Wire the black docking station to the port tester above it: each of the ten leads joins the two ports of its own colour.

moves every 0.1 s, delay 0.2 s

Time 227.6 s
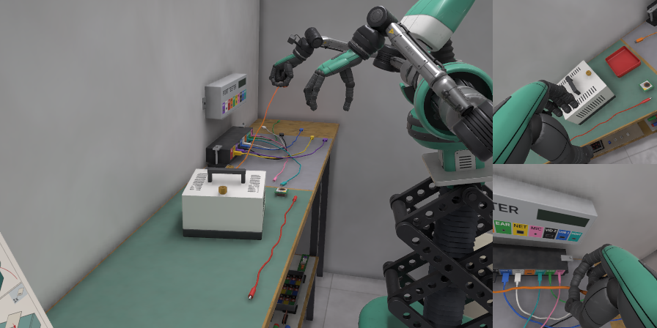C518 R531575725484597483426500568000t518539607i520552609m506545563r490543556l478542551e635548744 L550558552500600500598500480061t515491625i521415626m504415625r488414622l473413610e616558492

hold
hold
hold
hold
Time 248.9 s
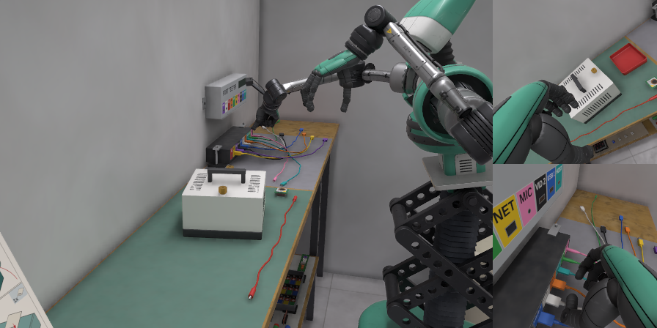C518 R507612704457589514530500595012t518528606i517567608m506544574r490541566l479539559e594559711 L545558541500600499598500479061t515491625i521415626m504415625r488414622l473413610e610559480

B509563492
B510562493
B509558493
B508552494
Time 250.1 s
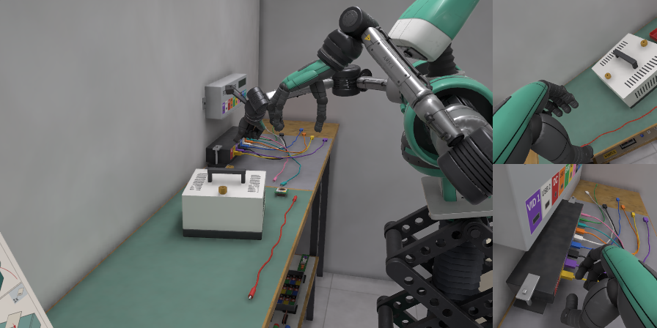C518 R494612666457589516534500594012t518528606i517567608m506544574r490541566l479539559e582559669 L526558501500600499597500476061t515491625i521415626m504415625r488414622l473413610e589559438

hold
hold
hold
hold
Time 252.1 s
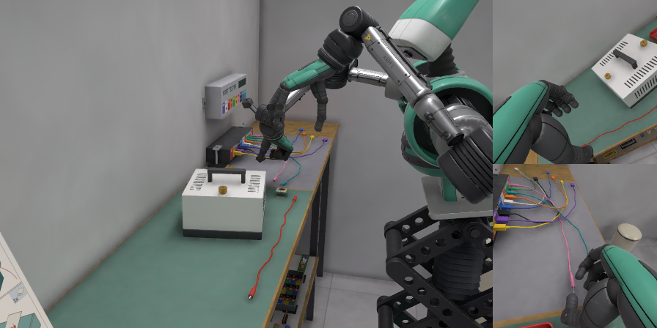C518 R518615616470590531572500569012t518528606i517567608m506544574r490541566l479539559e565547641 L526558500500600499597500476061t515491625i521415626m504415625r488414622l473413610e589559438

R524508450498513499500e491504464
R523509451498513499500e493513470
R519513458498512499500e493527477
R513518466499509499500e495534482
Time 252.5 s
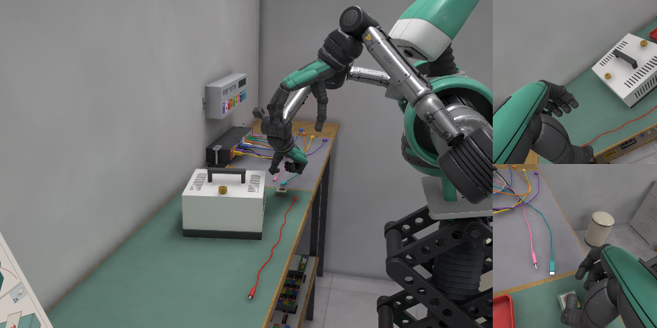C518 R528619595477591535584500555012t518528606i517567608m506544574r490541566l479539559e561547626 L526558500500600499597500476061t515491625i521415626m504415625r488414622l473413610e589559438

R505519481499506500500e497528489
R500515493e499518495
R498508500
hold
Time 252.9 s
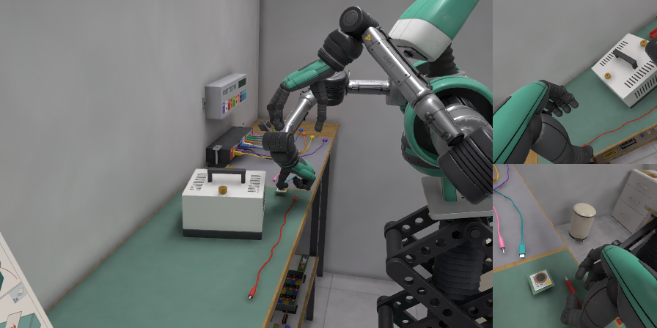C518 R531626586481591536589500546012t518528606i517567608m506544574r490541566l479539559e560558620 L526558500500600500597500476061t515491625i521415626m504415625r488414622l473413610e589559438

hold
hold
R503503502
R506507503500501500500e500507506
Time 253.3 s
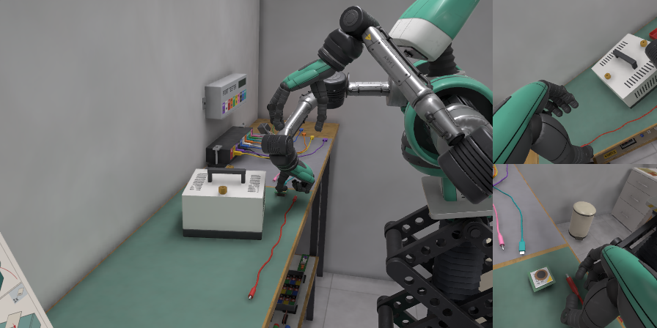C518 R531626586481591536589500546012t518528606i517567608m506544574r490541566l479539559e560559620 L526558500500600500597500476061t515491625i521415626m504415625r488414622l473413610e589559438

R510513504500503499500e501514509
R511516505499503499500e501517509
R508515504499502500500e502513507
R504512502e501509503
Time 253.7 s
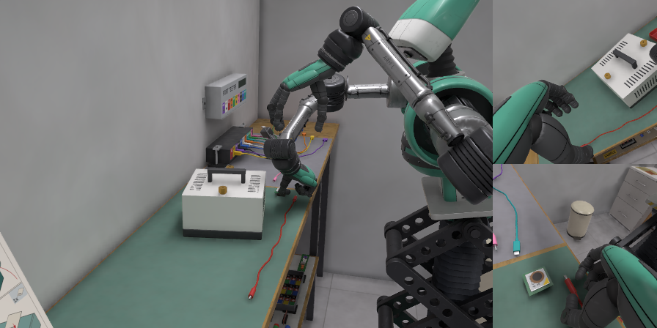C518 R534631587483592536590500544012t518528606i517567608m506544574r490541566l479539559e560564624 L526558500500600500597500476061t515491625i521415626m504415625r488414622l473413610e589559438

R502510500e501509500
R501508500e501510501
R500504500
hold
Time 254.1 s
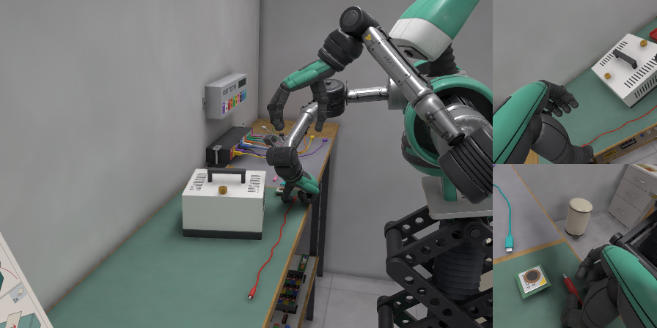C518 R536635588483592536590500543012t518528606i517567608m506544574r490541566l479539559e561568625 L526558500500600500597500476061t515491625i521415626m504415625r488414622l473413610e589559438

hold
Rt499499500
Rt500502500i500498500
Rt500505500i500495500
R500501500t500504500
Rt499504500
Ri500496501
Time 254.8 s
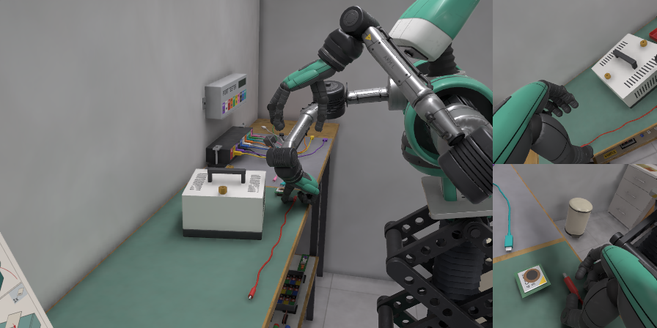C518 R536636588483592536590500543009t518530606i518564607m506544574r490541566l479539559e561568625 L526558500500600500597500476061t515491625i521415626m504415625r488414622l473413610e589559438

Ri501496501
Rt500502500i501495500
Rt500503500i500495500
Ri500495500
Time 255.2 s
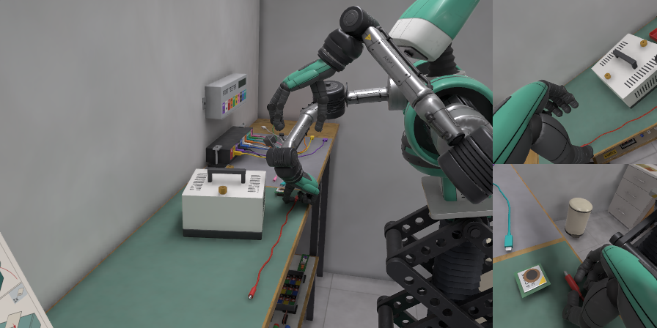C518 R536635588483592536590500543004t517532606i518560608m506543574r490541566l479539559e561568625 L526558500500600500597500476061t515491625i521415626m504415625r488414622l473413610e589559438

Rt500499500i500499500
Rt500501499i500498499m500500499r500500499l500500499
Rt501504498i501496497m500500497r500500497l501500497
Rt501505498
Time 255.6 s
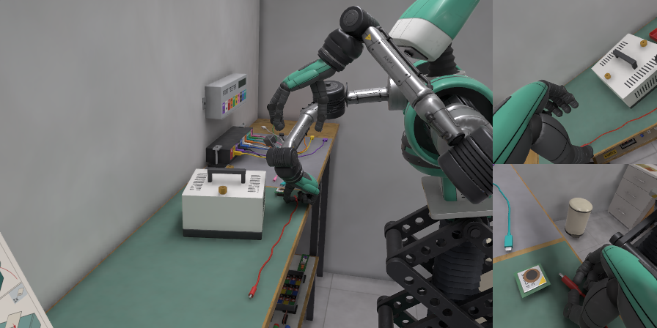C518 R536635588483592536590500543002t517533606i519557608m506543574r490541566l479539559e561568625 L526558500500600500597500476061t515491625i521415626m504415625r488414622l473413610e589559438

Rt501505498i501495498m500500497r500500497
Rt500503499i500497499m500500497r500500497l501500497
Rt500501500i500499500m500500497
Ri500499500m500500497r500500497
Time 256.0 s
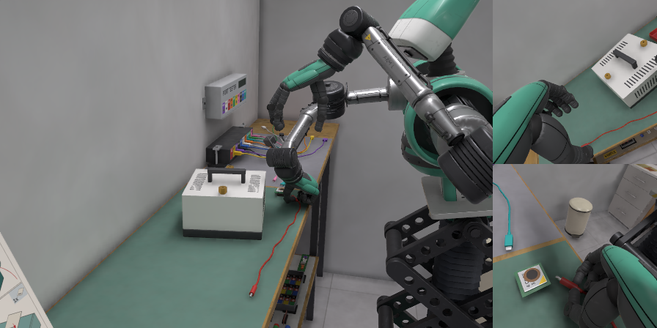C518 R536636588483592536590500543000t518536605i519556607m506544571r490541562l479539557e561568625 L526558500500600500597500476061t515491625i521415626m504415625r488414622l473413610e589559438

Rt500502500i500498500m500500497r499501498l500501499
Rt500503499i500497499m500500497l500501499
Rm500500497r499501498l500501498
R500500501t501504498i501496498r500501498
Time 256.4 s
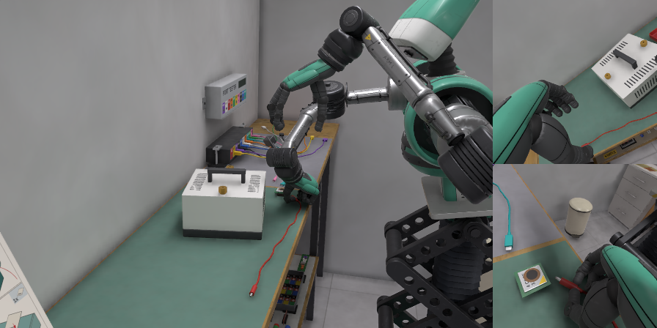C518 R536636588483592536590500543000t517535605i519556607m506544567r490541559l479540554e561568625 L526558500500600500597500476061t515491625i521415626m504415625r488414622l473413610e589559438

R500498501t501505498m500501498r500501498l500501498
R500494501m500501498r500501498e499492500
R500490502t500503500i500496499e498487500
R500489502t500502500i500498499m500501500r500501500e499486501
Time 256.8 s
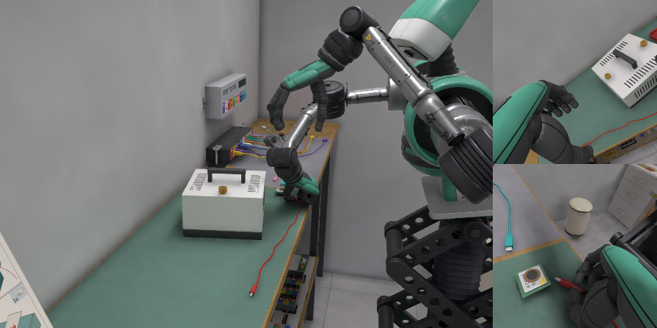C518 R536635588483592536590500543000t517536605i519555607m506544564r490542557l479541552e560567625 L526558500500600500597500476061t515491625i521415626m504415625r488414622l473413610e589559438

R501490502m500500502r500500501l500500501e499488501
R501492502r500500502l500500502e499489500
R501495501t501502499m500499503
R500498500
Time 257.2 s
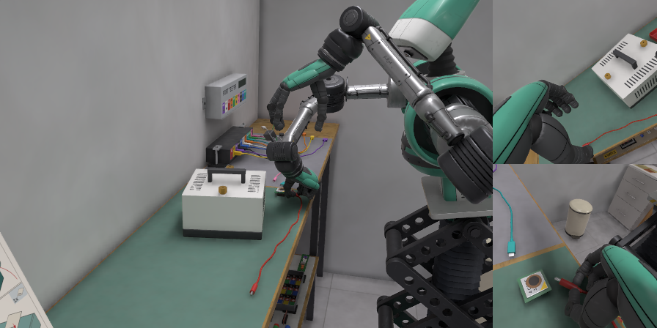C518 R536631589483592536590500543000t517536606i519556608m506545564r490542557l478541552e560561625 L526558500500600500597500476061t515491625i521415626m504415625r488414622l473413610e589559438

hold
hold
R502494500
R504488503500502500500e500486502
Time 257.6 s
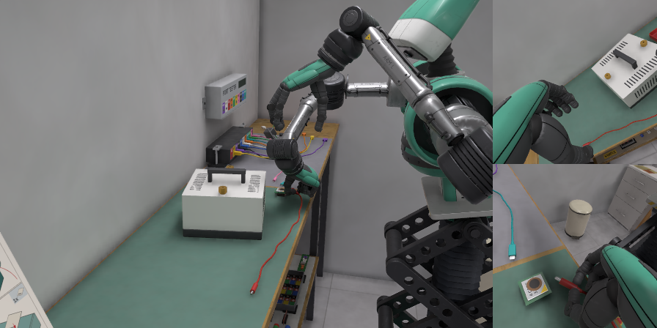C518 R536630589483592536590500543000t517536606i519556608m506544566r490542558l478541553e560561625 L526558500500600500597500476061t515491625i521415626m504415625r488414622l473413610e589559438

R506484515501506500500e502475511
R508485529501511500500e505472521
R508489541502515500500t501503499i501497499e509480533
R506494549502518500500t501504499i501496499m500500499e511489538
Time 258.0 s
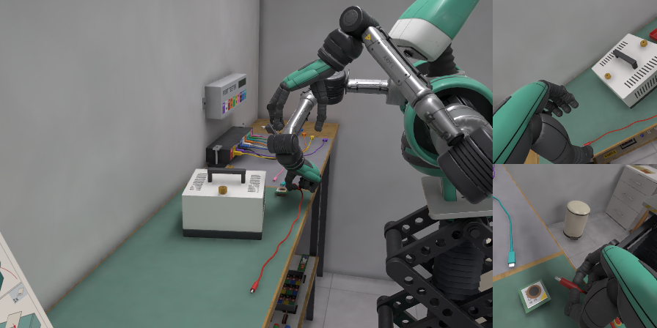C518 R538626593484591537592500538000t517536606i519556608m506544566r490542558l478541553e561553630 L526558500500600500597500476061t515491625i521415626m504415625r488414622l473413610e589559438

R505498553502518500500t500503499r500500499l500500499e514489539
R505498554502518500500i500497498l501500500e515485534
R506496553502515500500i500497498r499500500
R507497553502512500500m500500501r500500501
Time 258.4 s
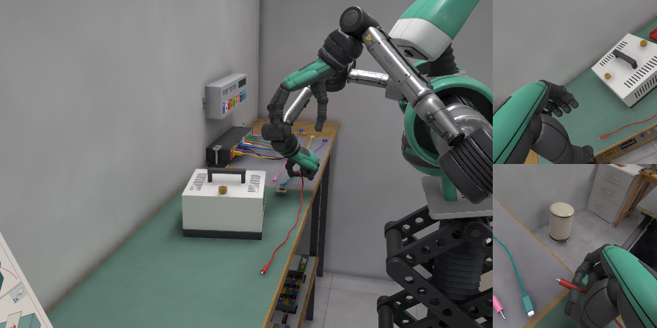C518 R541623614494590542599500515000t517536606i519555608m506544566r490542558l478541553e567547646 L526558501500600500597500476061t515491625i521415626m504415625r488414622l473413610e589559438

R508497554501508500500
R509497555501504500500
R510496555501500500500
R511495554501497500500t501503499
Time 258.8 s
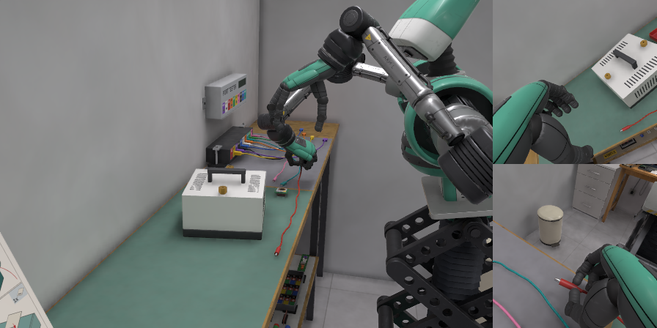C518 R544622636500590544600500499000t517536606i519555608m506544566r490542559l479541553e576544660 L526558500500600500597500476061t515491625i521415626m504415625r488414622l473413610e589559438

R511495554501495500500i501496498m500501499r500500499l500500499e527492525
R511495554501494500500t501504498i501495497m500501498r500500498e529498525
R509495554500493500500t501505498r500501498l500500498
R506495553500491500500t501506497i501494496m500500498
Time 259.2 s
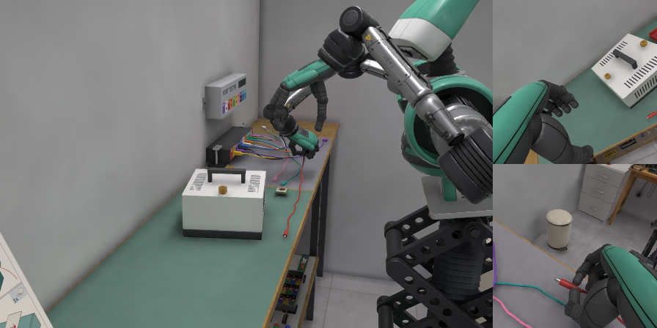C518 R549621659498589545600500504000t517536606i519555608m506544566r490542558l479541553e588542672 L526558500500600500597500476061t515491625i521415626m504415625r488414622l473413610e589559438

R496497546501487499500r499501499l500501499
R484497536501484498500t501507497
R473498521501482498500
R467499509500481499500
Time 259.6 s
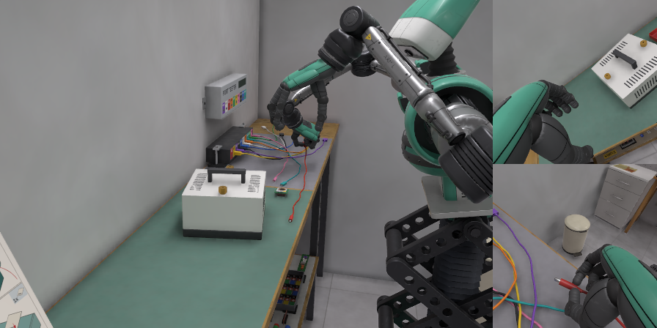C518 R549619679492590544598500518000t517536606i519555608m506545564r490543557l478542551e597543678 L526558501500600500597500476061t515491625i521415626m504415625r488414622l473413610e589559438

R463499501500481499500
R462499496500481498500
R463500493501481498500e481496484
R466501492501481499500
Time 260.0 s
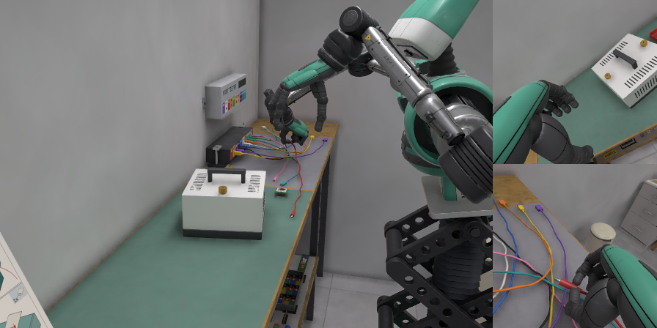C518 R535619683484590540590497543000t517536606i519555608m506545563r489543556l478542551e590542674 L526558500500600500597500476061t515491625i521415626m504415625r488414622l473413610e589559438

R469500492501481499500
R472500492500481498500e492502493
R476502491500481498500e495506497
R479502490500481499500e496507499
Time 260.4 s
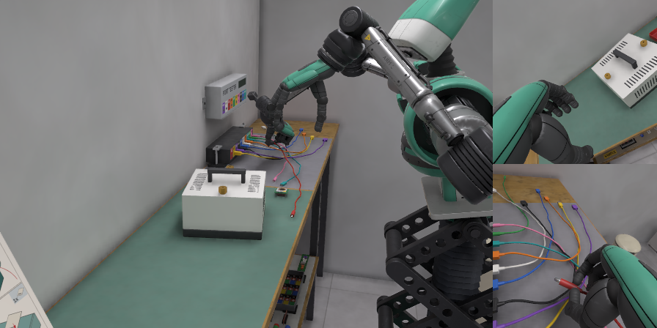C518 R521619680476590535575494566000t517536606i519555608m506545563r489543556l478542551e584542669 L525558500500600500597500476061t515491625i521415626m504415625r488414622l473413610e589559438

R483503489501481499500e499506501
R485502489501481499500t501505498i501494497m500501499r500500499e501506503
R488502488501482499500t501503499i501496498e503504504
R490504488501482499500t501502499i501497498m500500501r500499501l501499501e504505505
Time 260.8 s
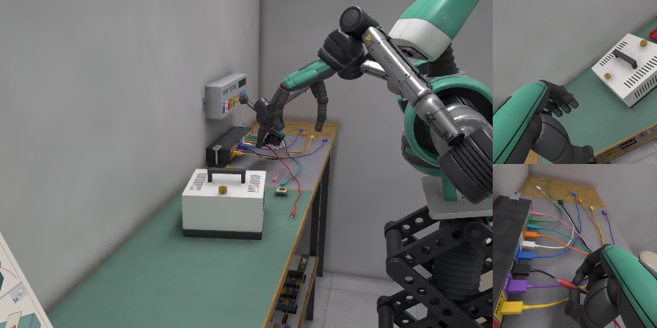C518 R512620676470591529554492583000t517536606i519555608m506545563r489543556l478542551e584545669 L526558500500600500597500476061t515491625i521415626m504415625r488414622l473413610e589559438

R490503488501481499500m500499502e503504504
R489505488501481498500m500499503r500499502l501499502e503505504
R484509490501484499500t501503499e500510502
R480514494501487499500e495513498
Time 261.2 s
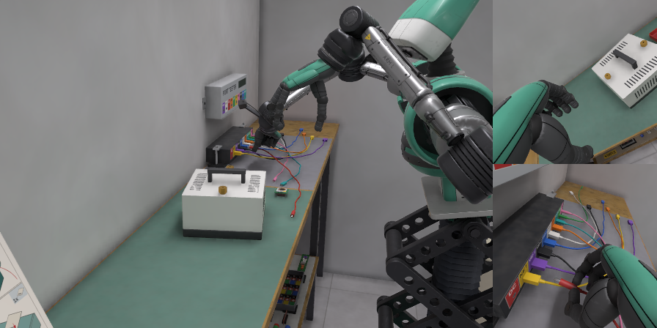C518 R507622670465591521530490595000t517536606i519555608m506545564r490542557l478541552e585546670 L526558501500600500597500476061t515491625i521415626m504415625r488414622l473413610e589559438

R482513498501492500500m500500501r500500501
R487511501t501504498i500496498
R493505502t501503499m500500499r500500499
Ri500497499m500500499r500500499
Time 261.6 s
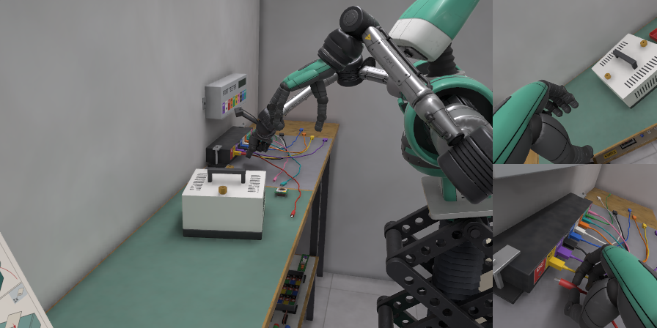C518 R500627668464592517515488598000t517536606i519555608m506544566r490542559l479541553e582551669 L525558500500600500597500476061t515491625i521415626m504415625r488414622l473413610e589559438

R501500500m500499500
Rm500500501r500500501
R500500500
R497500502499501499500
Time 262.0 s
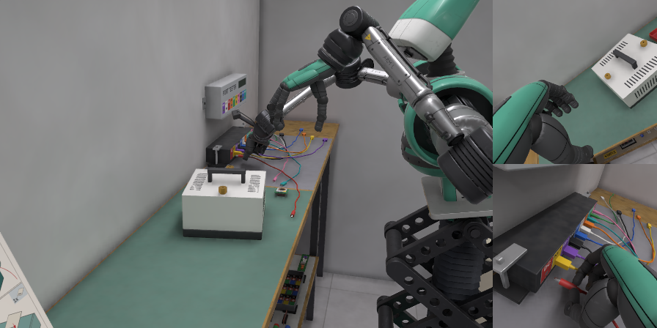C518 R499628669463592517515488598000t518536606i519555608m506544565r490542558l479541553e582551668 L526558500500600500597500476061t515491625i521415626m504415625r488414622l473413610e589559438

R493500502499503498500
R492501502
R493501502500502499500
R494499502
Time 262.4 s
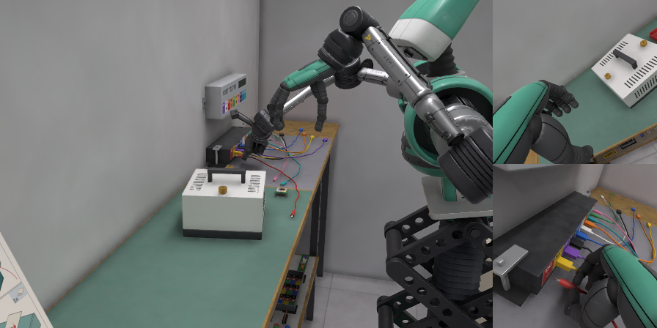C518 R497628669465592517517489598000t518536606i519555608m506544566r490542559l479541553e580552667 L526558501500600500597500476061t515491625i521415626m504415625r488414622l473413610e589559438

R495499501
R497500501
hold
Rt500504499i501496498
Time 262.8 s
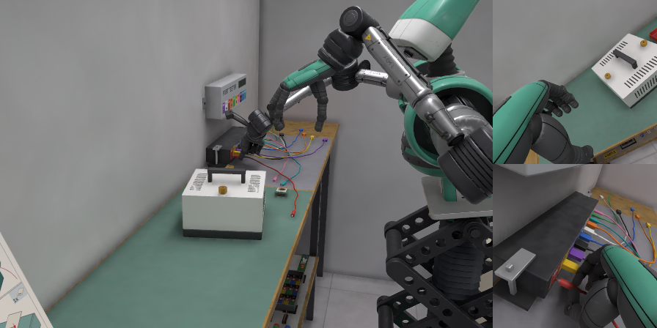C518 R495629670466593517518488598000t518536606i519555608m506544566r490542559l479541553e579553665 L526558500500600500597500476061t515491625i521415626m504415625r488414622l473413610e589559438

Rt500505498i501495497m500500499r500500499
Rt501507497i501493496l500500499
R497500501t502514493i503487492
R496499501501501500500t504521487i505481486
